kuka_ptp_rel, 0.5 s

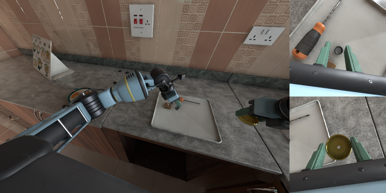R joints 108 61 -69 126 -112 91 64, 507 -283 150, 51 -3 -86, -6 -100 0, 57. L joints 94 15 -64 80 -109 69 -9, 603 -42 52, 23 -55 -81, -92 -40 1, 32. Torso joints 414. Base. Head 17 43. Camera 189 25 445, 70 22 -68, 30 -95 0

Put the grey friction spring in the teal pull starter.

R: GRIP(47.2)
L: PTP_REL {A1 -1.16, A2 -0.30, A3 -0.71, A4 0.38, A5 -1.18, A6 -1.06, A7 0.59}
